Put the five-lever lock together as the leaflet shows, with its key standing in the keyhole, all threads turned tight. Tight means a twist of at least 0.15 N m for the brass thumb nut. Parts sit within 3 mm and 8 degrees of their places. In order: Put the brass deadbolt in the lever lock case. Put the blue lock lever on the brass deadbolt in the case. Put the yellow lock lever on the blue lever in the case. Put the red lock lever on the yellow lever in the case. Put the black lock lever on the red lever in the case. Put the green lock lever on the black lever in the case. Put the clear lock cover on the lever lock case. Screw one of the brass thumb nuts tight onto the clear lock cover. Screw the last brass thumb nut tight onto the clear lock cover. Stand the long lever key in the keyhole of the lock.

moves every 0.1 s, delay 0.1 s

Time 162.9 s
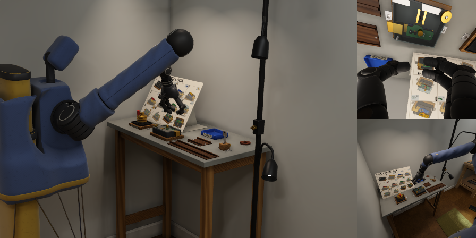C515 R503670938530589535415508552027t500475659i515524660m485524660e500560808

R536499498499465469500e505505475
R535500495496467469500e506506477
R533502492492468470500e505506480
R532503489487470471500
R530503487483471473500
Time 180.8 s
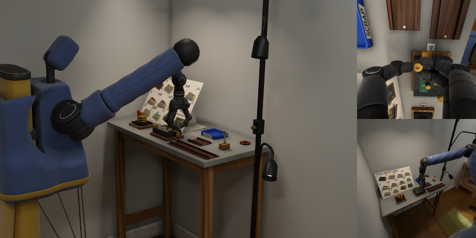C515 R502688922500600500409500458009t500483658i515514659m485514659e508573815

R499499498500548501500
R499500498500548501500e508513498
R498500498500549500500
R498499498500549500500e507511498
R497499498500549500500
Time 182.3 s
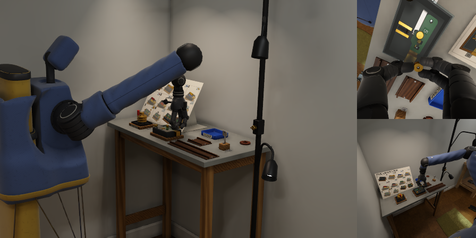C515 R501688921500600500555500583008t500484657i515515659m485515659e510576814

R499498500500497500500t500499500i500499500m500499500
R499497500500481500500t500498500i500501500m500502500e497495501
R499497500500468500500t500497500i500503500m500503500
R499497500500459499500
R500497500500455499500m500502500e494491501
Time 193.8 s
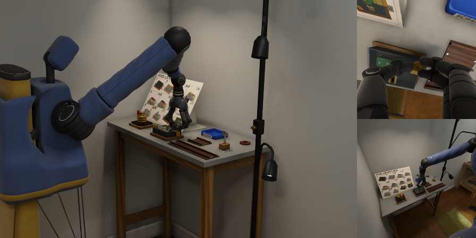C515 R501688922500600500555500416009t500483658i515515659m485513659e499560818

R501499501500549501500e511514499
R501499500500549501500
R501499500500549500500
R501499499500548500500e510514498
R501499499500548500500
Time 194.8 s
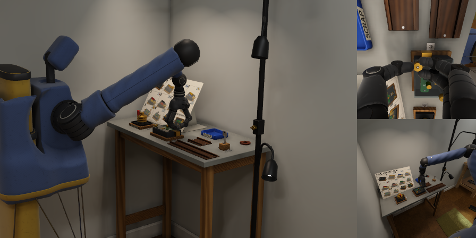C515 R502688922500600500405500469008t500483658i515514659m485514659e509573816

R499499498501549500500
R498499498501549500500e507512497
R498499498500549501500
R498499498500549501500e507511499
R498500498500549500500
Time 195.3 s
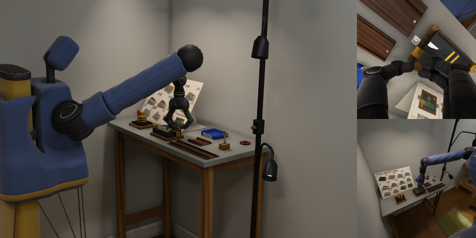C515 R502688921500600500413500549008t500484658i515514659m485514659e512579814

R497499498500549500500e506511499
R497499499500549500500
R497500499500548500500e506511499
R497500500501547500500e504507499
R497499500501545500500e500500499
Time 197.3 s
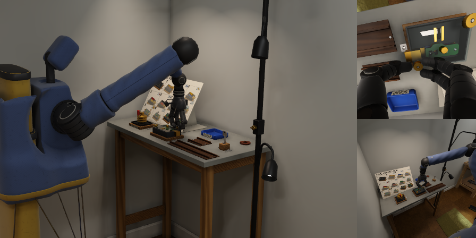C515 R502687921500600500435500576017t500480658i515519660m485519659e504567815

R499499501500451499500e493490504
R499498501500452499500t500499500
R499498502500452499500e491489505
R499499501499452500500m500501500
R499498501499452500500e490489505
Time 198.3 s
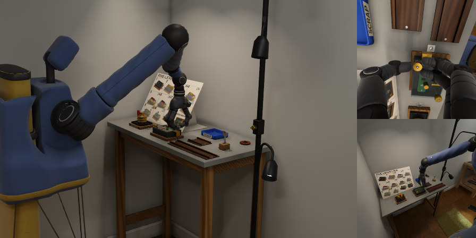C515 R502687922500600500444500417018t500479658i515520660m485520659e493554820

R497498501500450499500
R497499500500450500500e488489506
R497499500500449500500
R498499500500449499500
R498498500500450499500e486489507
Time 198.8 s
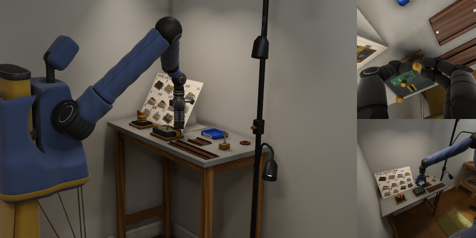C515 R501687922500600500526500403018t500479658i515520660m485520659e485546823

R498499500500450500500
R498499499500450500500
R498500499500454499500e507506498
R498500499500458499500t500505500i500495500m500496500e525520490
R499501499500468500500e526523490
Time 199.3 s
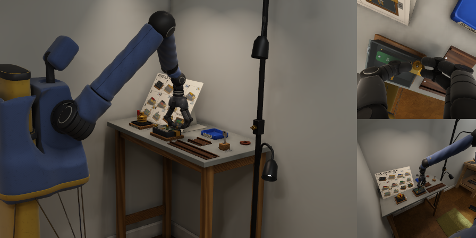C515 R500687922500600500592500461018t500479658i515520660m485520659e485546822

R499500500500479500500m500496500e517516495
R498500500499490500500t500499500i500501500m500496501
Rt500500499i500499499m500499500
Rt500503498i500496498m500499499
R499499500t500506497i500494498m500498498
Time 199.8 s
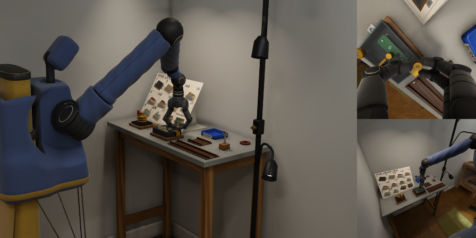C515 R500688922500600500599500487012t500481658i515517660m485515660e489550821

R499499500500502500500t500504499i500496499m500499499e506506498
R499499500500508500500t500505498i500496499m500498499e512512496
R499499500500517500500i500495498
R499499501500529500500t500505498m500497499
R499499501500539500500t500506498i500495498
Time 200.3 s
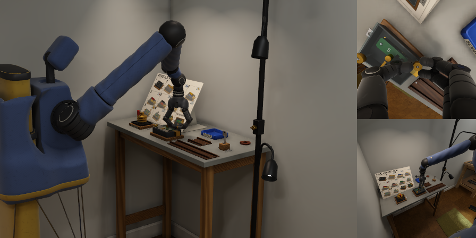C515 R500688922500600500595500469010t500482658i515515660m485514659e493554820

R500499501500545500500t500507497i500494498m500497499
R500499501500548500500t500506497e512514498
R500499501500550500500t500507497m500496499
R500499500500550500500
R500499500501550500500e512514497
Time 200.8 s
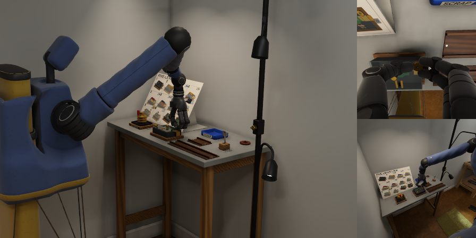C515 R501688922500600500537500407008t500483658i515514660m485513659e500561818

R500499500500550500500
R500499500500550500500
R500500500500550500500e511515497
R500499499501550500500
R500500499500550500500t500506497m500497499e509513497
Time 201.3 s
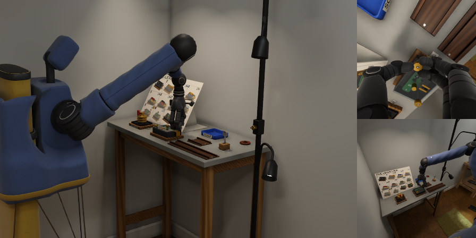C515 R502688922500600500438500421008t500483658i515514660m485513659e505568816

R500500499500549501500
R500499499500548500500e509512498
R499500498500547500500m500497498
R499500498500547500500e508512498
R499500498500548500500
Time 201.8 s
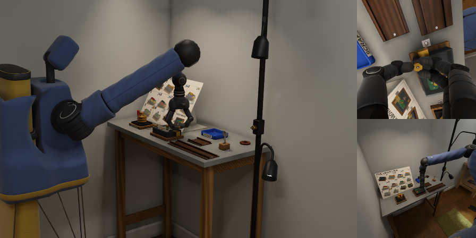C515 R502688922500600500400500491008t500483658i515514660m485514659e509574815

R498499498500547500500e507512498
R498500499501547501500
R498500499501547500500e507512498
R498500499500548500500
R497499499500547500500e505510500
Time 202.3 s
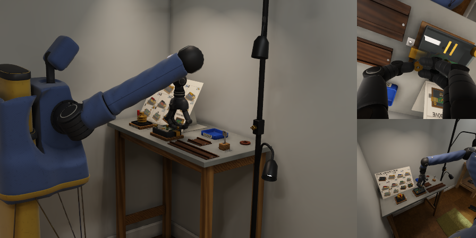C515 R502688921500600500431500572008t500484658i515514660m485515659e512580814

R497500499500547501500
R497500500500547500500e505509500
R497500500500548500500
R497499500500547500500e500500500
R498499500500545500500e488478501
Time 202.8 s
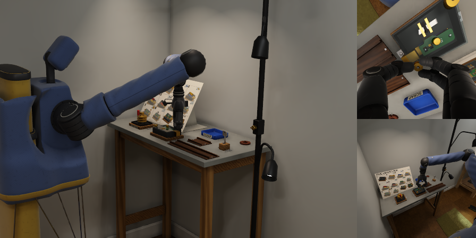C515 R501688921500600500514500599008t500484658i515514660m485515659e514583814

R498499500500538500500e484471501
R498499500501528500500
R499499500501515500500t500503499i500497499m500497499
R499499500500501500500t500501500i500499500m500499500e500499500
R499498500500487500500t500499500i500501500m500501500e497495501
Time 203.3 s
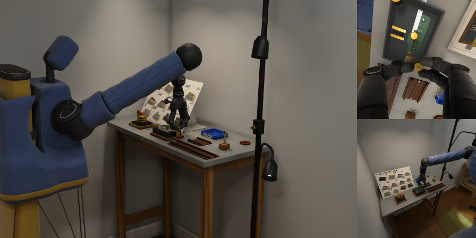C515 R501688921500600500561500580008t500484658i515514660m485515659e510575815

R499497500500475500500t500497500i500503500m500503500
R500497499500466500500t500497499i500503499m500504499
R500498500500459500500e495492501
R500499500500455499500m500502500
R499499501500454499500t500499500
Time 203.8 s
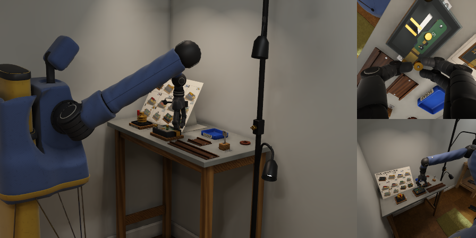C515 R501688921500600500498500600016t500480657i515519660m485519659e507571814

R500500500499456499500i500501500e494492503
R500500501500460500500t500499501
R499499501500467500500t500505501i500496501m500496501
R500500500500476500500t500505501e497495502
R499500500500485499500i500495500m500501500
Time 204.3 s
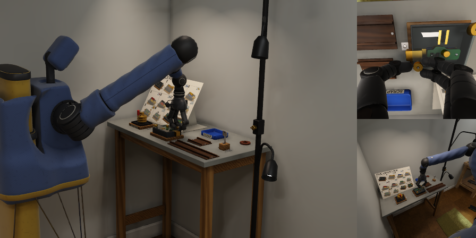C515 R502688921499600500436500577012t500483659i515517660m485517660e504567815

R499500500500493499500t500500499i500500499m500499500
Rt500502498i500499499m500497499
Rt500505496i500497498m500494497
Ri500496498m500494497
R498499500500502500500t500508495i500493497m500492496
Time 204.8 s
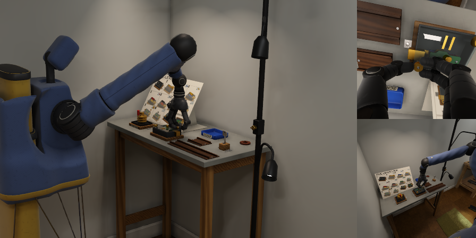C515 R502688921500600500431500573009t500484657i515515659m485517659e504566816

R498499500500506500500t500511494i500491496m500490495
R498499500500511500500m500490495
R498498500500516500500t500512494i500492497m500489495
R498498500500520500500
R498498500500522500500e503506500
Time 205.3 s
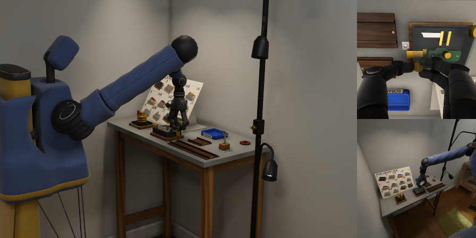C515 R502688921500600500450500587007t500485657i515513658m485516659e505568815

R498499500500524500500m500488495
R498499501500525500500i500492496m500489495
R498499501500525500500
R499498501500525500500t500513493i500492496m500488495e504505501
R500499501500524500500
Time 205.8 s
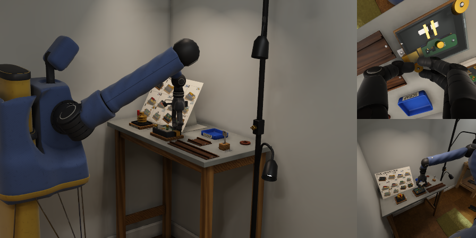C515 R501688921500600500493500600005t500485657i515510658m485516659e507571815

R500499501500524500500
R500499501500522500500
R501499501500516500500i500496497m500486494
R501499500500511501500
R499499500500500500500
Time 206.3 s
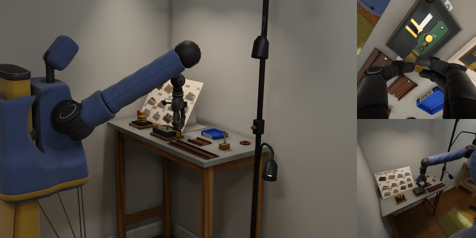C515 R500688921500600500526500597004t500486657i515509658m485517659e509574814

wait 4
Rt500512494i500496498m500487494
R499498500t500506497i500498499m500493497
R499496500t500499500i500500499m500499500
R499495500t500498500i500501500m500501500
R500493500t500497499i500503499m500502499
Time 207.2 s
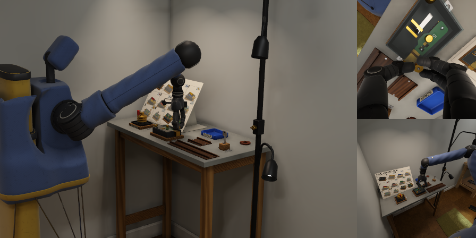C515 R500688921501600500522500597007t500484658i515510658m485518660e508573814

R501485499500499500500i500502499m500501499
R504476497501495499500t500500499i500500498m500499499
R513471487504483494500t500496501i500507500m500503500e492484471
R523470477507471488500i500508501m500501500e492484451
R527473472509465482500t500496501i500508502e493489439
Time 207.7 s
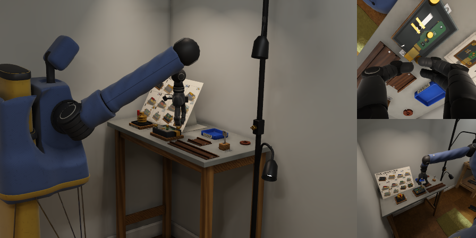C515 R505678917506600505505495600014t500481657i515515658m485520660e505567802

R527480473508463477500t500498501e494497437
R526485474504462474500e494501443
R527487474499462473500i500501501e494504448
R526488476493463476500e495504459
R526490477488465479500e496505468
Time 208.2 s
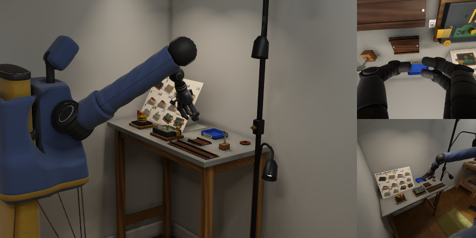C515 R522669903535589528436501577020t500478659i515521660m485521660e501566773

R526492479485466484500e496504475
R525492480481468491500
R525493480479469496500
R525494481479469501500
R526495480479470505500e498495507
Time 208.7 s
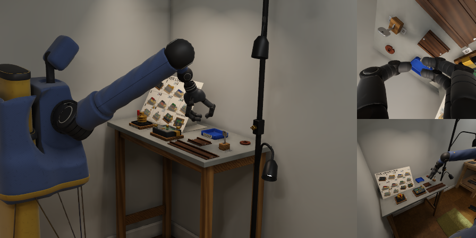C515 R536665891535591523407531520020t500478659i515521660m485521660e500566765

R526495481480470508500e498491516
R525497481483471511500e498488523
R526499480485472512500e498487529
R527503479488474511500e500492529
R526507480492476509500e504499525
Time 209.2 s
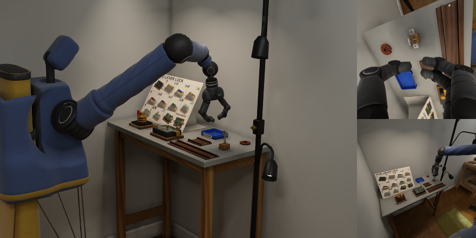C515 R551665880508600505409510460020t500478659i515521660m485521660e498560777

R520509484495483506500
R512509489498490502500e509510505
R505505495e508511499
R500501498e505507500
hold
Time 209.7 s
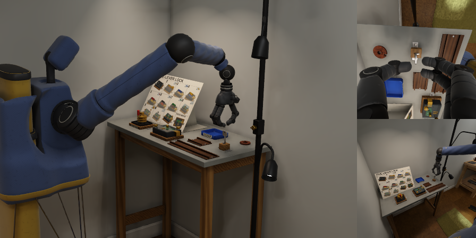C515 R559670874499600501420500440020t500478659i515521660m485521660e500563780

hold
R499506502
R499514503499501499500
R499518502
R498518502500501500500
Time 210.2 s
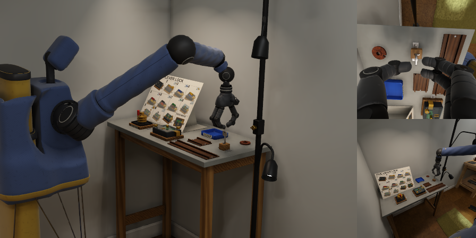C515 R559674874500600499419500441020t500478659i515521660m485521660e502565781

R498517501e513518496
R498514500t500505500i500496500m500496500e514522495
R499509500i500495500e510517496
R499505500t500505500i500495500m500496501
Rt500503500i500495500m500496500
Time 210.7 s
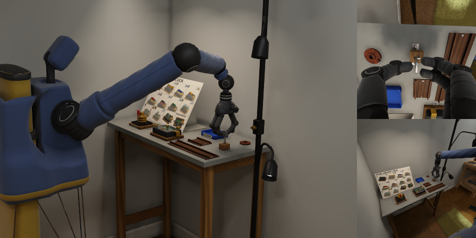C515 R559682874500600500419500442013t500482659i515517660m485517660e507572779

Rt500503500i500495500m500495500
Rt500503500i500495500m500495500
Rt500504500i500495500m500495500
Rt500504500i500495500m500495500
Rt500500499i500499500m500499500
